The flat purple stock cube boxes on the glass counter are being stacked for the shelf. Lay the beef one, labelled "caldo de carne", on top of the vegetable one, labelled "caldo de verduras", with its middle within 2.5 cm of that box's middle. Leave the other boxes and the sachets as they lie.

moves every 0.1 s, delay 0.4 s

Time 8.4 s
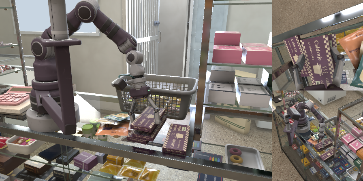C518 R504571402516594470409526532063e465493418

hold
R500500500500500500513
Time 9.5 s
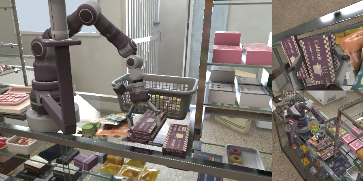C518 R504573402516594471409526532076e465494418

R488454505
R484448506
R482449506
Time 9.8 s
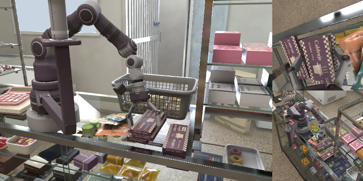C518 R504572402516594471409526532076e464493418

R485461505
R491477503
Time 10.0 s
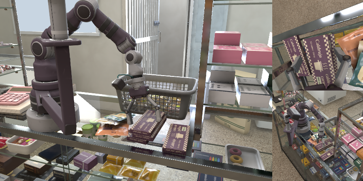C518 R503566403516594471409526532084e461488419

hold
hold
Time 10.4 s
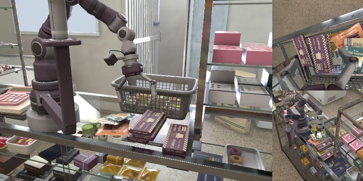C518 R498551405517594471409526532092e452479422

hold
hold
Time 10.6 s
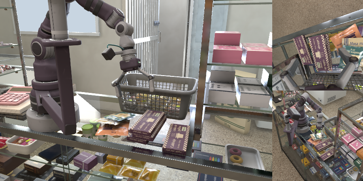C518 R497550405516594471409526532092e451479422

hold
hold
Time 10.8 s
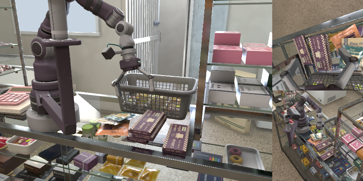C518 R497550405516594471409526532092e451479422

hold
hold
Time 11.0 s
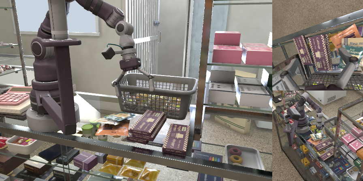C518 R497550405516594471409526532092e451479422

hold
hold
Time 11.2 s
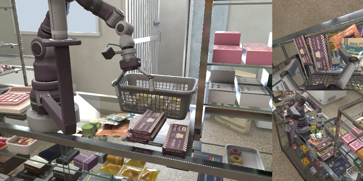C518 R497550405516594471409526532092e451479422

hold
hold
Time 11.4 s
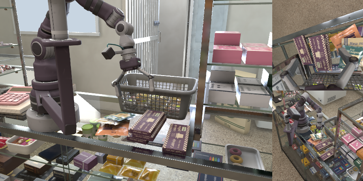C518 R497550405516594471409526532092e451479422

done
